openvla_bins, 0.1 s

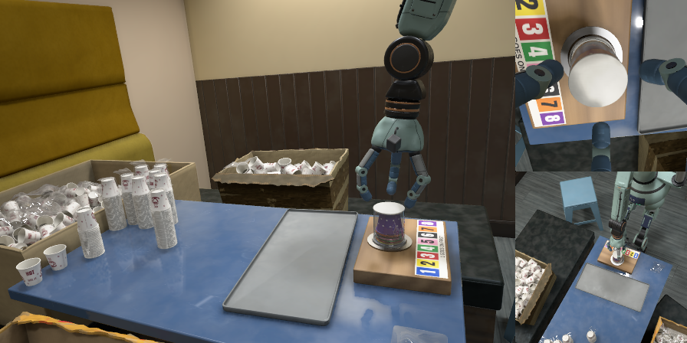R 254 43 750, -5 96 27, -59 -25 77, 70, tips 0 -43 147, 37 22 147, -38 22 147. Camera 419, -10 -95 -29

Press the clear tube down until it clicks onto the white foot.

129 129 129 128 129 124 88 128 131 128 125 127 128 131 127 128
